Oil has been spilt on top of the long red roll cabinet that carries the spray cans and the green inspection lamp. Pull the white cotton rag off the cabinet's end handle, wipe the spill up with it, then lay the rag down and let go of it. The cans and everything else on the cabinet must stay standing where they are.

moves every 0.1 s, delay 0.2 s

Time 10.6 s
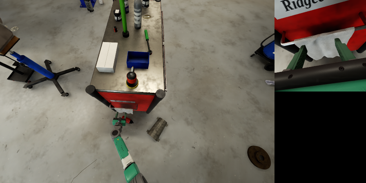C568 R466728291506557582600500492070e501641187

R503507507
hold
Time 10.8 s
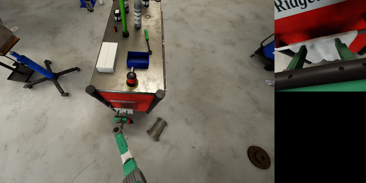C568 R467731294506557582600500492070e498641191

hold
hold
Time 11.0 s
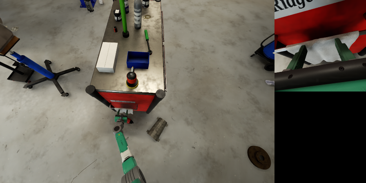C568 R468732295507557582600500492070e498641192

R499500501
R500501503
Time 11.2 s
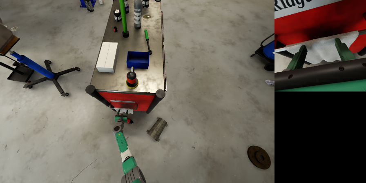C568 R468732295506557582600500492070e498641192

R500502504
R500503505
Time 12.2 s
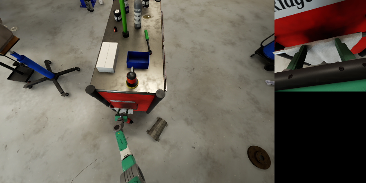C568 R467733297507557582600500492070e496641194

hold
hold
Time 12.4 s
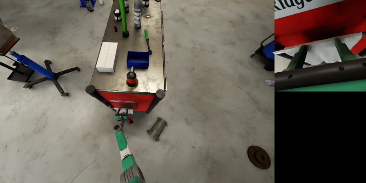C568 R467733297507557582600500492070e496641194

R500501501500500500490
R501502502500500500490
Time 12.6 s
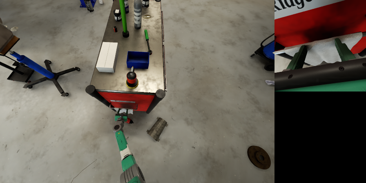C568 R467733297507557582600500492070e496641194

R500501502500500500490
R500501502500500501490
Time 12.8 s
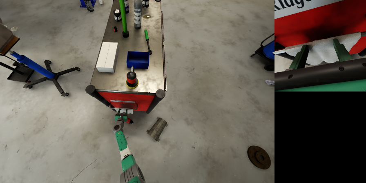C568 R467733297507557582600500492060e496641194

R500500503500500501490
R501500503500500500490
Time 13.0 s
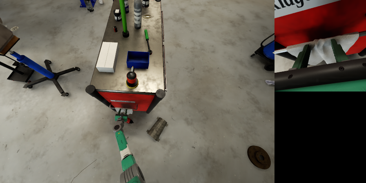C568 R467733297506558582600500492050e496641195

R500500503500500500490
R500500503500500500490
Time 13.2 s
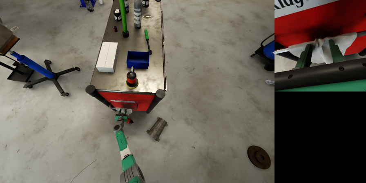C568 R468733297506558581600500492040e496641195

R500500503500500500490
R500500503500500500490
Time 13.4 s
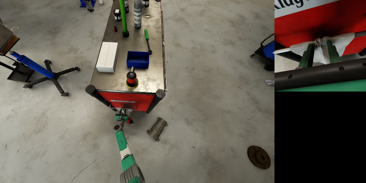C568 R468733297507558581600500492031e496641195

R500500503500500500490
R500500503501500500490
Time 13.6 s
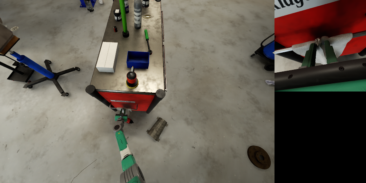C568 R468733297507558581600500492021e496641195

R500500503501500500494
R500500503500500500494
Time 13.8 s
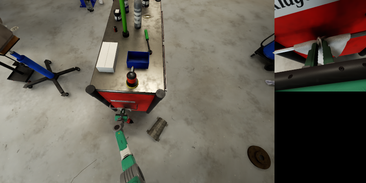C568 R468733297507558581600500492011e496641195

hold
hold
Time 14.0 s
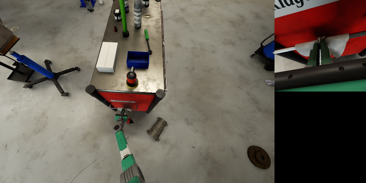C568 R468733297507557582600500492004e496641195

hold
hold
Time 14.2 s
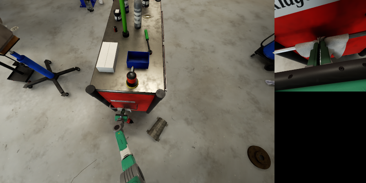C568 R468733297507557582600500492004e496641195

R500500503500500500490
R500498503
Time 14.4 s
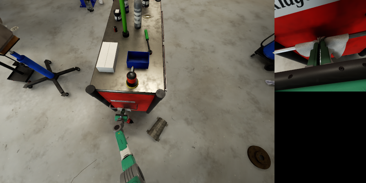C568 R468733297507557582600500492004e496641195

R500492503e499492501
R500484502e499483502
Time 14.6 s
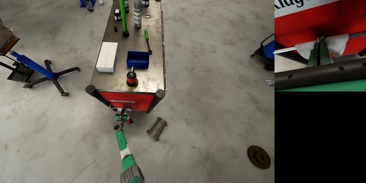C568 R468733297507558582600500492003e496641195

R500476501e501478500
R500472500e503478496
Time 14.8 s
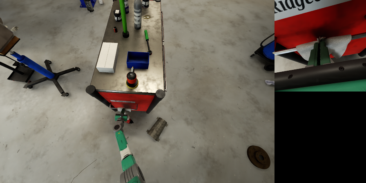C568 R468733297507557582600500492003e496642194

R500474500e502479496
R500479500e500479500
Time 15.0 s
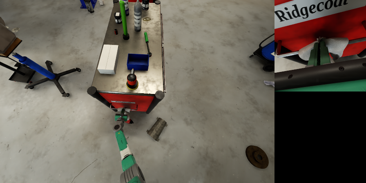C568 R468732297507557582600500492003e496642194

R500481500e499479501
R500480500e500479500
